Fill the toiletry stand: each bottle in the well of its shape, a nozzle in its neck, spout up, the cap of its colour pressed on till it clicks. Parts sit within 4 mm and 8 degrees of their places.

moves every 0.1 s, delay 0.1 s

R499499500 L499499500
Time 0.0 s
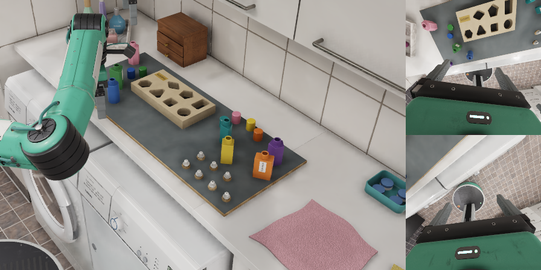C539 R436703526501600500530500405110e432663434 L446693634500600500531500405110e362653672

B502497498
B506490493
B511480486
B517470479
B522461473
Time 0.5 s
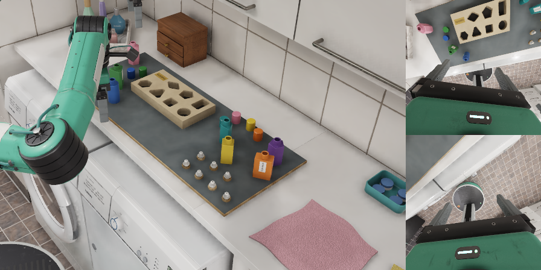C539 R440703520501600500528500404110e434663429 L453693627501600499529499404110e369653668

L501499495 B526454468
B529448464
B532443460
B533440458
B533440458
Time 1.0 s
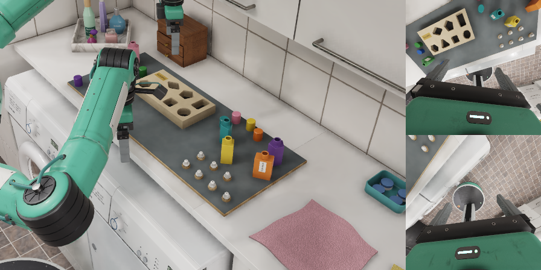C539 R459703482501600500515500401110e441663395 L486693586500600499516499401110e405653640

B532441459
B531444461
B528449465
B524456469
B520464475
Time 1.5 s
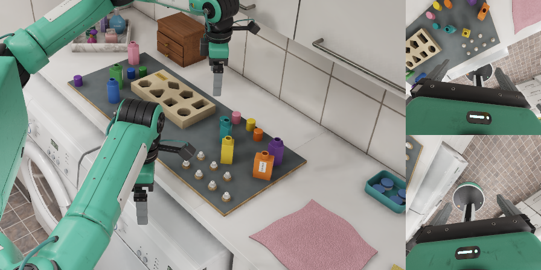C539 R475703433501600501500501400110e443663347 L517693532500600500501500400110e448653595

B515474481
B510484488
hold
hold
hold
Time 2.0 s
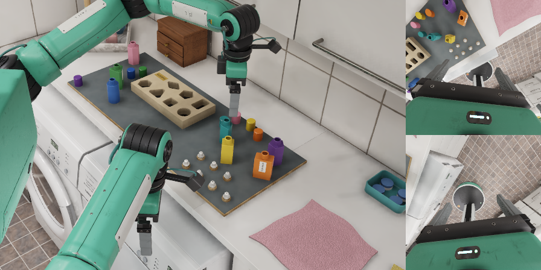C539 R477703421501600500497500400110e443662337 L523693519500600500497500400110e457653584

hold
hold
hold
hold
R498499501
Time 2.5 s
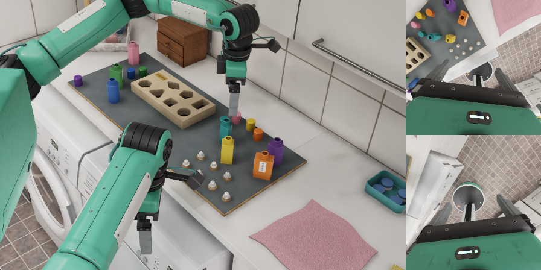C539 R477703422501600500497500400110e443663337 L523693519500600500497500400110e457653584

hold
hold
L499501500
L501512501500497500500
L504525503500494500500
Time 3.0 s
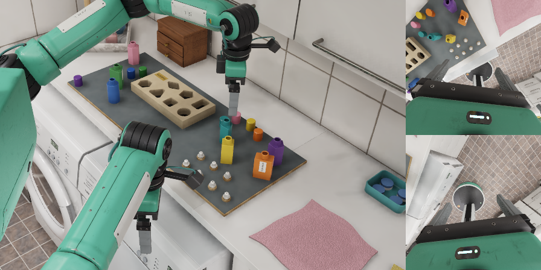C539 R477703422501600500497500400110e443663337 L523693520500600500498500400110e457653584

L507539506500491500500
L509547507500489500460
L509551507500488500460e507520501
L510551507500488500460e507520500
L513546508500489499465e508520498
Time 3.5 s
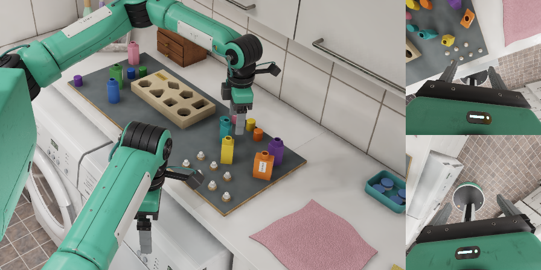C539 R477703422501600500497500400110e443663337 L528716523500600500516500401070e459662586

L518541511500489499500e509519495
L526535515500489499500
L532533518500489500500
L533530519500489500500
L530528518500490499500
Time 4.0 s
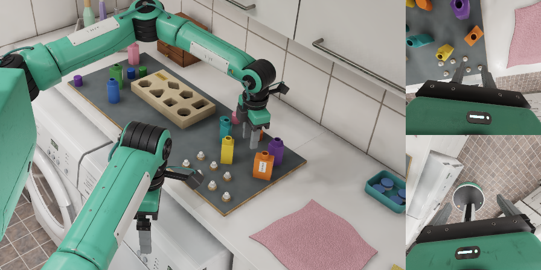C539 R477703422501600500497500400110e443663337 L542738532499600500537500407039e465673582

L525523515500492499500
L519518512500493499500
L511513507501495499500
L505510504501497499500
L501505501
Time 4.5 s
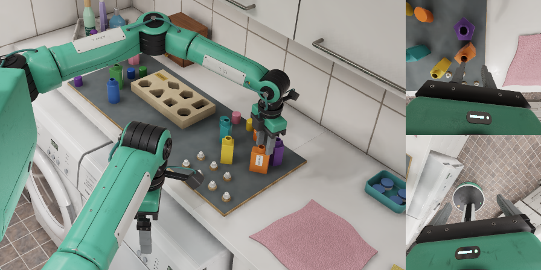C539 R477703422501600500497500400110e443663337 L551748537500600500548500412039e468679578

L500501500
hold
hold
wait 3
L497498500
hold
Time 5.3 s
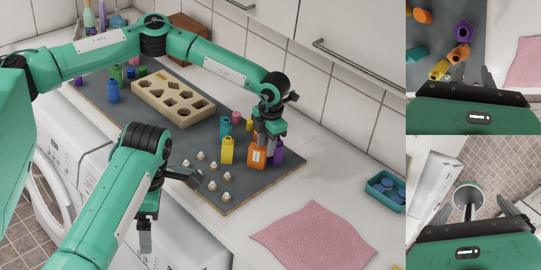C539 R477703422501600500497500400110e443663337 L552749537501600501548500412039e468680578

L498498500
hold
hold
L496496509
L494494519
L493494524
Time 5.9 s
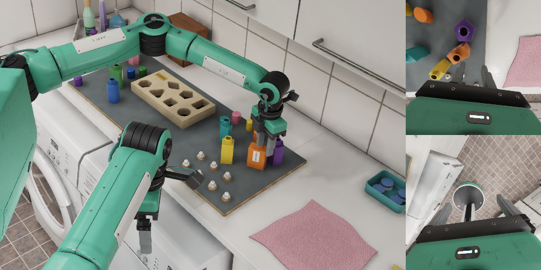C539 R477703422501600500497500400110e443663337 L551748538500600501548500412039e468679579

L493498522499500501500
L494502517
L496504510
L498502504
L499500501
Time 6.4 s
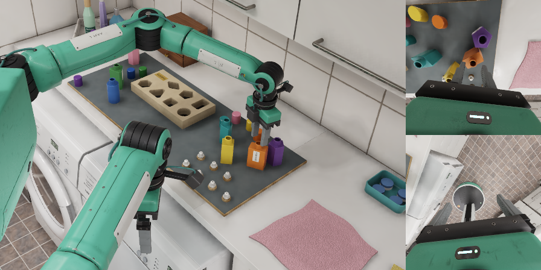C539 R477703422501600500497500400110e443663337 L548748548500600500548500412039e464680586

hold
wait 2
L499505500500500499500
L500512500
L500514500
L499511499
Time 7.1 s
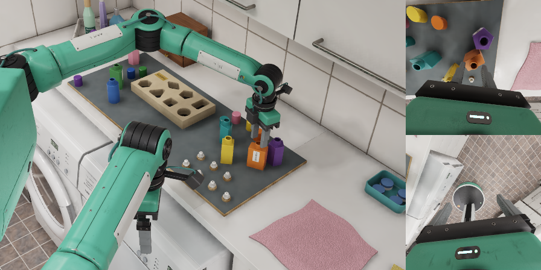C539 R477703422501600500497500400110e443663337 L548751548500600500548500412039e464682586

L498507499
L498503500
hold
L499499500500500500461
hold
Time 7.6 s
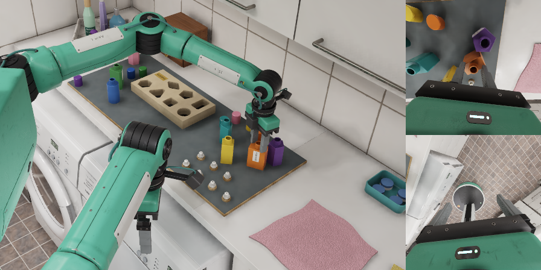C539 R477703422501600500497500400110e443663337 L548754548500600500548500412039e464683586

hold
hold
L499496500500499499500e503497496
L499484500500496499500
L499469500500493500500
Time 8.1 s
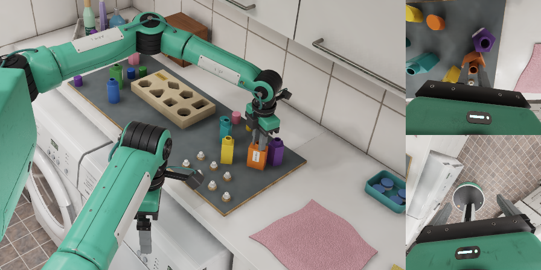C539 R477703422501600500497500400110e443663337 L548754548500600500548500412021e464682586

L498458500500490500500
L498453501500487500500
L494459507500487500500
L489470516500488500500
L481482531500486500500
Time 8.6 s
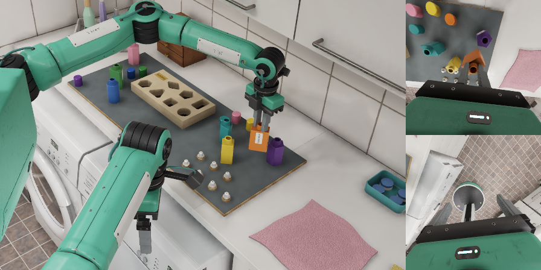C539 R477703422501600500497500400110e443663337 L548735549501600500563499423021e462674587

L474489543500484500500e475493531
L469493550500483500500
L469494550500483500500
L469496550500482501500
L469498549500483501500
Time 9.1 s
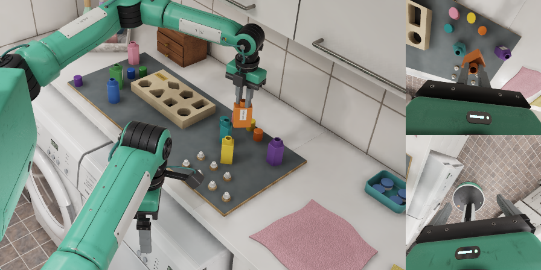C539 R477703422501600500497500400110e443663337 L534730570501600500583499444021e447671604

L470501548500483500500
L470505548500483500500
L470510548501483500500e468508522
L470513547501483500500e468508520
L472514543500483500500
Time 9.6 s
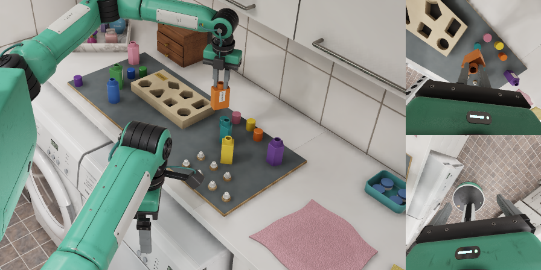C539 R477703422501600500497500400110e443663337 L518732596501600500596499472021e427675618

L475514540500484500500
L479513533500487500500
L483513525500490500500
L489512514500493500500
L494510506501495500500
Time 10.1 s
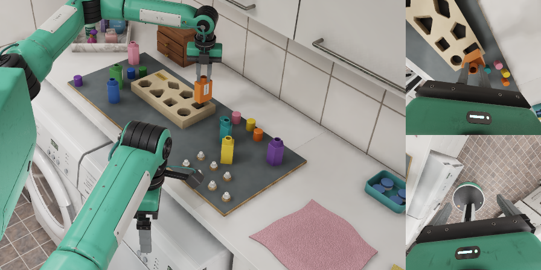C539 R477703423501600500497500400110e443663337 L506740615501600500600499497021e413681625

L498505501
hold
L499498499500500500500
hold
hold
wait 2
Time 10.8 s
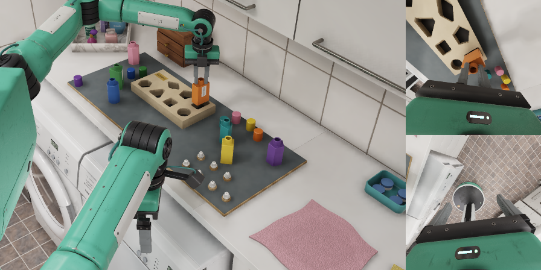C539 R477703422501600500497500400110e443663337 L505744617500600500600500502021e412682626

hold
hold
L499498498
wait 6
L499502498
L500506498499500501500
L500508498
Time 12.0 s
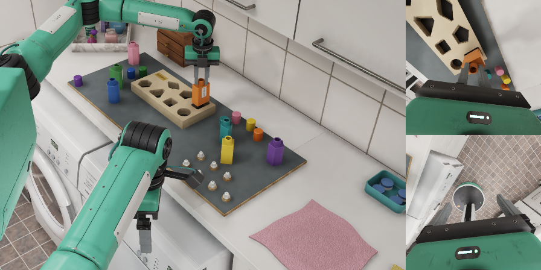C539 R477703422501600500497500400110e443663337 L505745616500600500600500502021e412682626

L500510499500500500500
L499511499
L498512499
L498511499
L498508499
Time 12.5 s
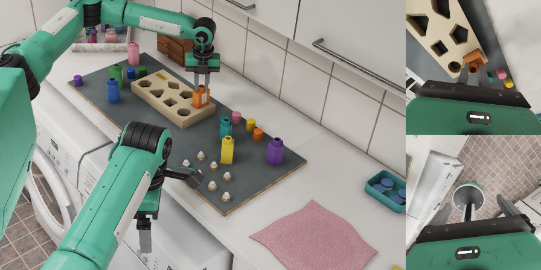C539 R477703422501600500497500400110e443663337 L505751616500600500600500502021e413683626

L499503499
hold
hold
L499499499500500500518
hold
hold
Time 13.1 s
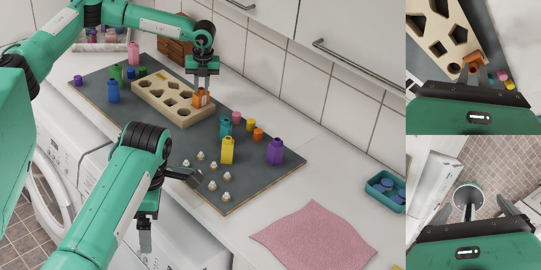C539 R477703422501600500497500400110e443663337 L505753616500600500600500502024e413684625

hold
L499492499
L500480498
L506473490
L516475479500501500500e521487490
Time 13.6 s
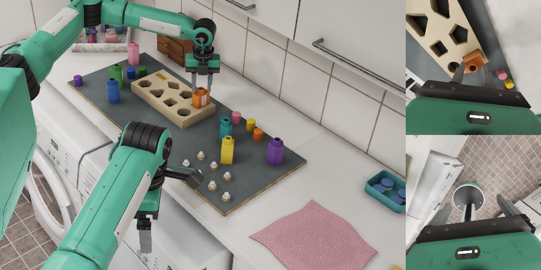C539 R477703422501600500497500400110e443663337 L505750616500600500600500502039e413683626

L526482468e532485484
L533488460501502500500
L535493456
L535495456500502500500
L535496456
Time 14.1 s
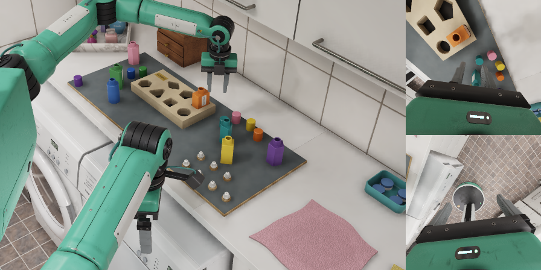C539 R477703422501600500497500400110e443663337 L522741598499600500600501500039e433677615

L535497456500502499500
L536498455500502499500e542495463
L536500456
L536500456500501499500
L535503456500502499500
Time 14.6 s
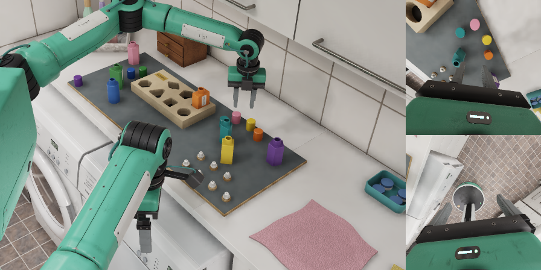C539 R477703422501600500497500400110e443663337 L542741576499600500600501497039e454675597

L534503457500502499500
L532505460
L528506466500501499500
L522508473500502499500
L514510481
